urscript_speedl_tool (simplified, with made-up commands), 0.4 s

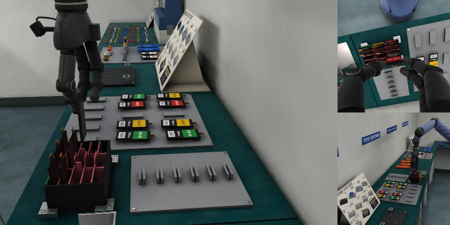R -181 241 651, 0 100 2, 17 -2 99, 38, tips 0 -31 176, 15 31 178, -15 28 177. Camera 416, 0 39 92, 100 0 0

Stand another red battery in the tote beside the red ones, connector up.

speedl(in_tool([0.008, -0.001, 0.128, -0.04, -0.06, 0.00]), a=5)
rq_move(216)
set_thumb([0.000, 0.000, 0.000])
set_index([0.000, 0.000, 0.000])
set_middle([0.000, 0.000, 0.000])
